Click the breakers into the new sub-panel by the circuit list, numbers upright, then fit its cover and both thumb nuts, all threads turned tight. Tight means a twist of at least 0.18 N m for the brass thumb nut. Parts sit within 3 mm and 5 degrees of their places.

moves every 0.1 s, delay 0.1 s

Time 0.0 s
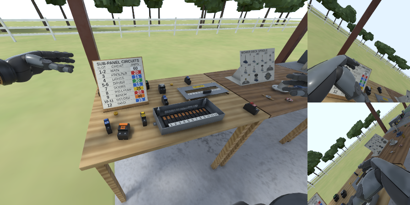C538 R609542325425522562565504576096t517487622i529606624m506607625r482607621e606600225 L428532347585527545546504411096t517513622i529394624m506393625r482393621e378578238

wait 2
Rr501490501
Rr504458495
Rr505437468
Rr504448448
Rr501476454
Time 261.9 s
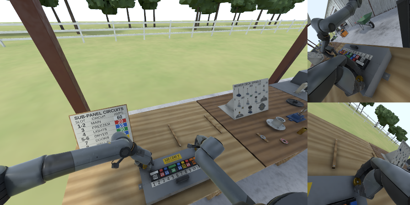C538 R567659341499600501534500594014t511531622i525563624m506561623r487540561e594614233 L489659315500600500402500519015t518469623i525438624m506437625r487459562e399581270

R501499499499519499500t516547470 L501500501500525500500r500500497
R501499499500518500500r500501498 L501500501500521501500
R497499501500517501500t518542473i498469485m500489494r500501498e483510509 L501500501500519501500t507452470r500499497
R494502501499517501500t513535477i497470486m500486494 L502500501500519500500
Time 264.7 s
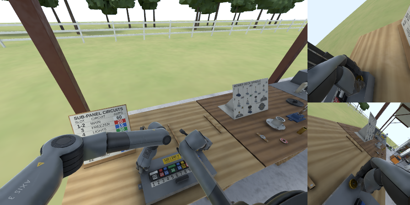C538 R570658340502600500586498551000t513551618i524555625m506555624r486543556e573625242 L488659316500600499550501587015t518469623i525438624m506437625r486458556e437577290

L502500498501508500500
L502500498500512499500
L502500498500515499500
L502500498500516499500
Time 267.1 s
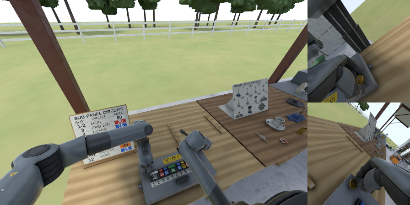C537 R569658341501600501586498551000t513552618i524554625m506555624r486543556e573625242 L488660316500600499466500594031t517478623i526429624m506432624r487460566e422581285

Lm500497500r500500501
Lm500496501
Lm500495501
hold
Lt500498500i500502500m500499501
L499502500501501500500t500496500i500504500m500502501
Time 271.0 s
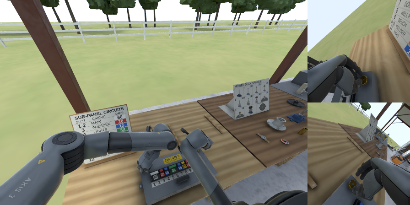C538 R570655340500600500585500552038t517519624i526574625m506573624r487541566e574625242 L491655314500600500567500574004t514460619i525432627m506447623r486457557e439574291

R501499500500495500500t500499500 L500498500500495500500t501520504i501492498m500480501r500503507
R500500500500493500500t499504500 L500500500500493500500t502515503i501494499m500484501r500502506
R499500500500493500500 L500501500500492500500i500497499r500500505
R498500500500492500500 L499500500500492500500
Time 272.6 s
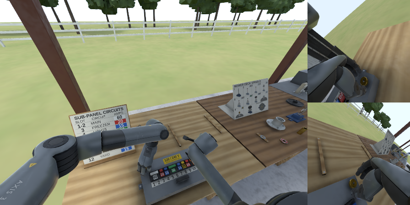C538 R569655341500600500555500583038t517519623i526574625m506574624r487540567e586620236 L490655315500600500530500595038t516480623i526426625m506426624r487459566e434577289

R499499500501493500500 L499500500500492500500e496498500
R499500499500493500500 L499500500500492500500
R499500499500493500500 L500500501500493500500
R500500500500493500500 L500500501500493500500
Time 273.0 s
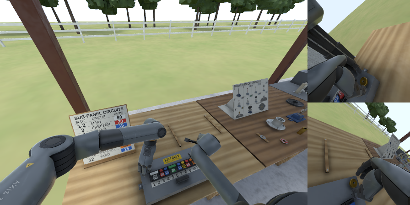C538 R568654341500600500546500589038t517519623i526574625m506574624r487540567e589618235 L489655315500600500519500598038t516480623i526426625m506426624r487459566e432577289

R500500500500492500500 L499500500500493500500
R499500500500492500500 L499500500500493500500
R499500500500493500500 L500500500500493499500
R499500500500493500500 L500500500500492499500
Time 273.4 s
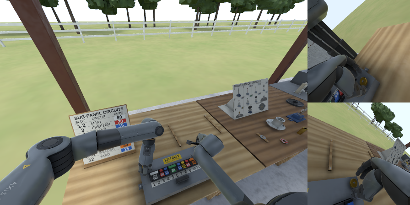C538 R568655341500600500536500593038t517519623i526574625m506574624r487540567e591616234 L489655315500600500508500600038t516480623i526426625m506426624r487459566e430577289

R499500500500493500500 L499500500500492500500
R499500500500492500500 L499500500500493500500
R500499500500492500500 L500500500500493500500
R499499500500493500500e510493499 L500500500500492500500
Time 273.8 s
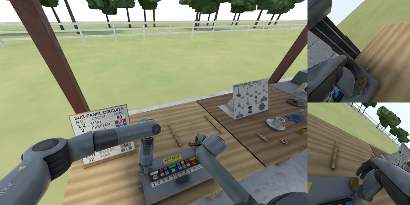C538 R568655341500600500525500597038t517519623i526574625m506574624r487540567e595613233 L489655315500600500497500600038t516480623i526426625m506426624r487459566e428578288

R499500500500493500500 L499500500500492500500
R499500500501492500500 L499500501500493500500
R499500500500493500500 L499500501500493500500
R499500500500493500500 L499500500500493500500
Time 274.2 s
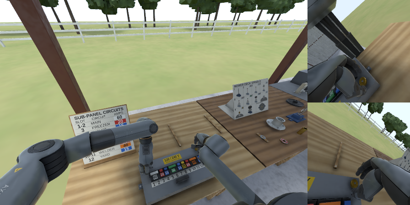C538 R568655341501600500515500599038t517519623i526574625m506574624r487540567e598611233 L489655315500600500487500599038t516480623i526426625m506426624r487459566e426578287

R499500500500494501500 L500500500500494500500
R500500500500496501500 L500500500500496500500
hold
hold
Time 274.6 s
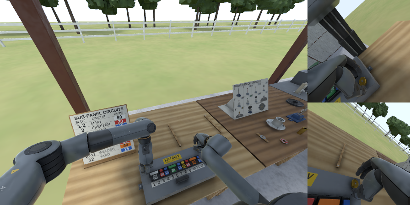C538 R567655341500600500508500600038t517519623i526574625m506574624r487540567e600609233 L489655315500600500479500598038t516480623i526426625m506426624r487459566e424579286

hold
hold
hold
L499500500
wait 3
R499504500 L500504500
R499508499 L500508500
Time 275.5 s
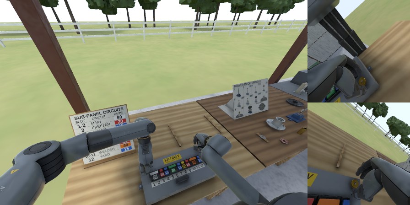C538 R567655341500600500508500600038t517519623i526574625m506574624r487540567e600609233 L488656316500600500479500598038t516480623i526426625m506426624r487459566e424579286

R499509499 L500510500
R500509500 L500508500e503501501
L500505500e502499501
hold
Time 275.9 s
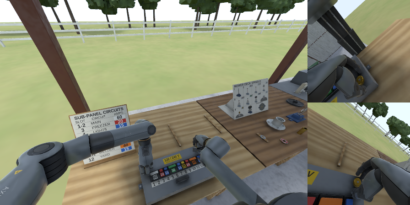C538 R567659341500600500508500600038t517519623i526574625m506574624r487540567e599610233 L489659315500600500479500598038t516480623i526426625m506426624r487459566e426580286

hold
R499500499
Rt500502500i500498500m500497500 Lt500497500i500503500m500503500
R500501500500501500500t500505500i500496500m500495500 L500501500500501500500t500495500i500505500m500505500
R500502500i500496500 Lm500505500
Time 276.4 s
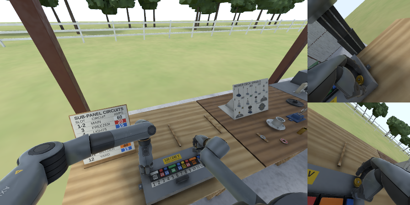C538 R567659341500600500508500600036t517520623i526573625m506572624r487540567e599610233 L489659316500600500479500598035t516479623i526427625m506428625r487459566e426580286

R500501500500502500500t500504500i500496500m500495500 L500501500500502500500t500496500i500505500m500505500
Rt500504500i500496500m500495500 Lt500496500i500505500m500505500
R500501500500502500500t500504500i500496500m500495500 L500501500500502500500t500496500i500505500m500505500
Rt500504500i500495500m500495500 Lt500496500i500505500m500505500
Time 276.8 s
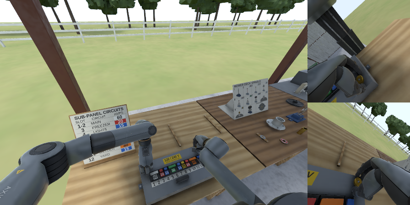C537 R567659341500600500510500599027t517524624i526569625m506567625r487540567e598611233 L489659316500600500481500598025t517474624i525432625m506433625r487459566e426580287

R500501500500502499500t500504500i500496500m500500499 L500501500500502500500t500501500i499505500m500505500
R500501500500503499500t500505500i500495500m500500499 L500501501500503500500i499506500m500500499
R500501500500506500500t500505500i500501500m500501500 L500501501500506500500t500499500i500502500m500501500
R500501500500510500500t501506500 L500501501500510500500t502477493i499510496m500510495r500500499
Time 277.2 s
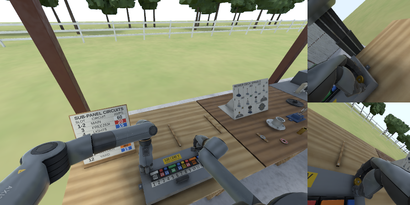C537 R567659341500600500515500599020t516528624i525565625m506566624r487540567e596612233 L489659316500600500486500599022t517475624i525436625m506436625r487459566e428580287

R500501500500514500500t503520494i499489497m500491497r500500499 L500501501500513500500t505459482i498520492m500520491r500500497
R500501501500515500500t506537482i498477492m500480491r500500497 L500501501500515500500t506454476i498524489m500523488
R500501501500516500500t509549468i497469486m500473485 L500500500500516500500t505461482i498520492m500519491r500500497
R500501501500517500500i498471487m500475486r500500497 L500500500501516500500t505461481i498521491m500520490r500500497
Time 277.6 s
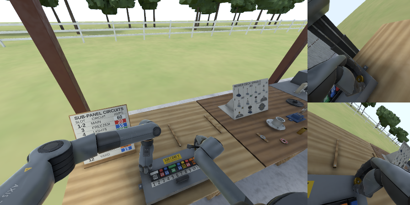C538 R567659341500600500531500595017t514531624i525564625m506565624r487540566e591616233 L489659316500600499503501600016t517470623i525438624m506438624r487459564e431580288

R501500501500517500500r500500497e485510507 L500500500501517500500t506457476i498524489m500522488
R501500500500516499500t515548470r500500497 L500501500500517500500t506453472i498526488m500523487r500500497
R501500500499516499500r500500497 L499501501500516500500t504451470i498527487m500523486e508495503
R501500500499516500500 L499500501500515500500i498528487m500522487r500499497
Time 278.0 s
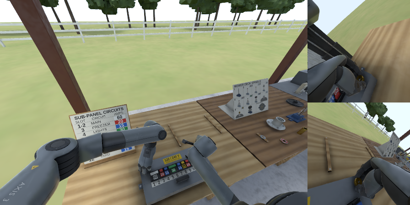C538 R566659341500600501555499583014t509533622i525563624m506564624r487540561e582621236 L489659316501600499530500596014t522470623i525437624m506440624r487459560e436578289

R500500500500510500500t518547469r500501497 L498501501500510500500t502452471
hold
Lt500453471i498529486r500499498
Rt519547470i498472487r500501498 L498501501501501500500
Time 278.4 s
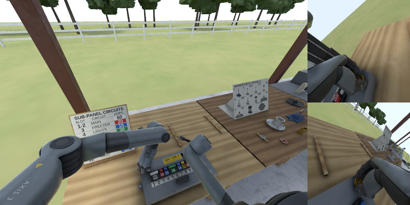C537 R566659341500600501565499576014t509533622i525563624m506563623r487541558e579623237 L489659316501600499540501592014t523469623i525437625m506441623r487458558e437578290

hold
Rt519548469r500501499
Rt515540480i498478491m500482492 Lt499463482i498522491m500517491
Rt505515496i499492498m500494498 L499500500t498486496i499508498m500506498
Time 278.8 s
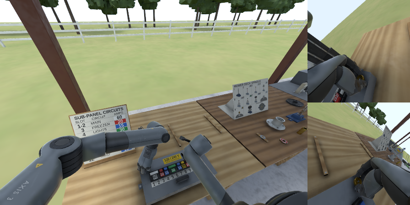C537 R567659341500600501564499576014t511532622i525563625m506563623r487542557e579622237 L489659316500600500540500592014t523469623i525437625m506441623r486458556e437578290

R499499500t498500500i500500499m500501500r500499500 L500499500500500500500t500501500i500499500m500499500
Rt498499500i500501500m500502500 Lt499501500i500499500
R499498500t499499499i500501499 L499498500t499501500i500499500m500498500
R500491500t500499499i500501500m500502500 L499492500t499502500i500498500m500498500
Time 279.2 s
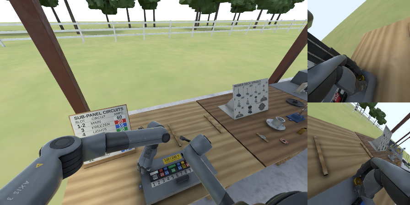C538 R567659341500600500565500576019t510529623i525566625m506565624r487541557e579623237 L489659315500600499540501592019t524472623i525434625m506439624r486458556e437578289

R500483500501500500500t501494500i500505500m500505500r500500502 L498484500t498505500i500495500m500494500r500501502
R504476503503500499500t504488500i501511500m500512500r500499505 L493476499502500499500t496510500i501490500m500487500r500501505
R510471506505500498500t505485501i501515500m500516500r500500507 L487471498505500498500t495514500i501486500m500483500r500500506
R517468510508500497500t505483501i502517500m500518501r500499506 L479468498508500498500t496516500i502484499m500482500r500501506e463478497
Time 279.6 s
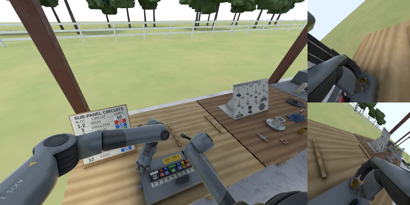C538 R568651342501600503565497576035t512522623i526573625m506573624r487540560e580622238 L487651315501600502540498592034t521479623i526427625m506429624r487459560e429573290

R521468512510500497500t503485501i501514500m500516501r500500505 L473468498511500497500t497515500i501485499m500484500r500501505e456475492
R523469513511500497500i501508500m500509500 L471469497511500497500i501491500r500501504e456475488
R521471512511500497500t501495500m500502500r500500502 L473471497510500498500e462479486
R517477510509500497500 L479477498508500498500
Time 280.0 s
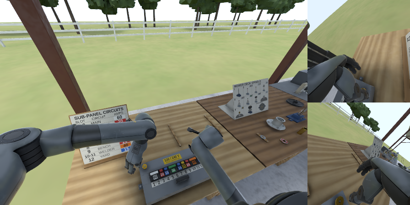C538 R577637348505598518564483575068t516505624i527589625m506591625r487540566e585620238 L476637315505598518539482590068t517495624i527410625m506411624r487460566e411562285

R512485507506500498500e508495500 L486485499505500499500
R506493504503500499500e505496500 L493493500502500500500i500501500
R502498502 L498498500
L500500500500500500500
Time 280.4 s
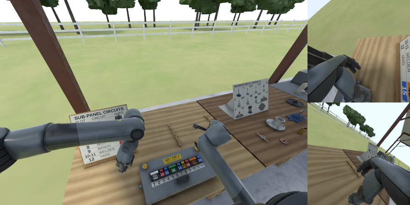C538 R582631351508596525564476573068t517504624i527589625m506589625r487540566e587619238 L471632315507597525539475589069t517496623i527411625m506411624r487460566e406560283

hold
hold
hold
hold
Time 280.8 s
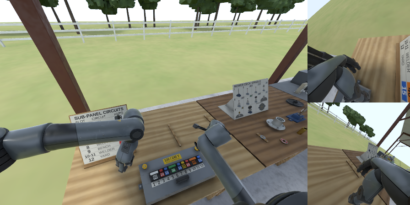C538 R582631351508596525564476573068t517504624i527589625m506589625r487540566e587619238 L471632315507597525539475588069t517496623i527411625m506411624r487460566e406560283

hold
hold
hold
hold
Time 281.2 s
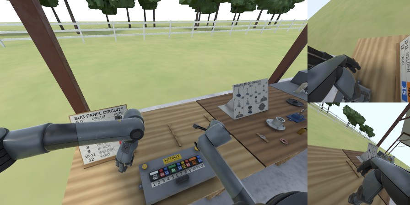C538 R582632351508596525564476573068t517504624i527589625m506589625r487540566e587619238 L471632315507597525539475589069t517496623i527411625m506411624r487460566e406560282

hold
hold
hold
hold
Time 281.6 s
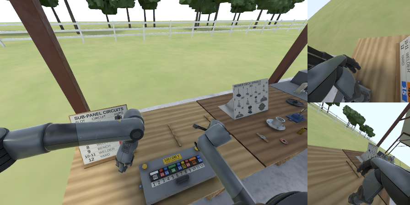C538 R582632351508596525564476573068t517504624i527589625m506589625r487540566e587619238 L471632315507597525539475589069t517496623i527411625m506411624r487460566e406560283

done
